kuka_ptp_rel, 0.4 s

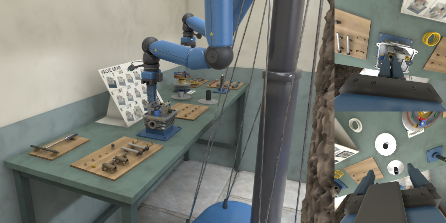R joints 20 28 81 0 -108 -20, 562 -394 265, 0 0 -100, 0 -100 0, 94. L joints -3 -12 112 0 -99 -164, 358 203 161, 0 0 -100, 22 -97 0, 9. Torso joints 845. Base. Camera -435 1143 484, 57 -76 -30, -80 -60 0

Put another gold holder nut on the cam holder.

R: PTP_REL {A1 0.04, A2 -0.06, A3 0.13, A4 0.02, A5 -0.04, A6 -0.03}
L: PTP_REL {A1 -0.05, A2 -0.08, A3 0.16, A4 -0.01, A5 -0.06, A6 0.04}
L: GRIP(23.9)
